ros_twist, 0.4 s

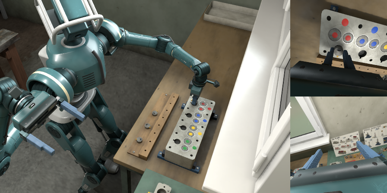R 344 -451 588, 96 -5 -27, -6 -100 -2, 110. L 547 257 135, 0 0 -100, -1 -100 0, 29. Base. Camera 688 -745 1142, -28 64 -71, 91 42 2

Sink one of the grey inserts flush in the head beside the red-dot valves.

right_twist: {linear: {x: 0.000, y: 0.000, z: 0.000}, angular: {x: 0.00, y: 0.00, z: 0.00}}
right_gripper: {position: 0.110}
left_twist: {linear: {x: -0.004, y: 0.000, z: -0.014}, angular: {x: 0.00, y: -0.07, z: 0.01}}
left_gripper: {position: 0.023}
cmd_vel: {linear: {x: 0.000, y: 0.000}, angular: {z: 0.000}}
